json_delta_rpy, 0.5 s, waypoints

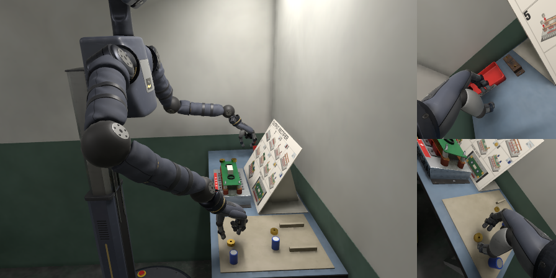R 403 -289 902, 0 0 -100, 84 54 0, 37, tips 15 20 125, 24 73 125, 6 73 126, -10 40 66, -21 39 60. L 539 448 929, 0 1 -100, -100 -3 0, 29, tips 14 -25 124, 24 -69 125, 6 -69 125, -10 -40 66, -22 -39 60. Base. Camera 369 -1039 1475, -3 95 -32, 100 2 -4

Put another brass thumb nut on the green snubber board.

{"right": {"position": {"x": -0.3, "y": -0.9, "z": -11.2}, "rotation": {"roll": 0.0, "pitch": -0.1, "yaw": -0.3}, "thumb": {"thumb_x": 0.1, "thumb_y": -0.1, "thumb_z": 0.0}, "index": {"index_x": 0.0, "index_y": -0.5, "index_z": 0.0}, "ring": {"ring_x": 0.0, "ring_y": -0.1, "ring_z": 0.0}, "little": {"little_x": 0.5, "little_y": 0.2, "little_z": -0.4}}, "left": {"position": {"x": 0.0, "y": 0.6, "z": -0.3}, "thumb": {"thumb_x": 0.3, "thumb_y": -0.4, "thumb_z": 0.1}, "middle": {"middle_x": -0.1, "middle_y": 0.8, "middle_z": -0.1}, "ring": {"ring_x": 0.0, "ring_y": -0.1, "ring_z": 0.1}, "little": {"little_x": 0.3, "little_y": 0.0, "little_z": 0.1}}}
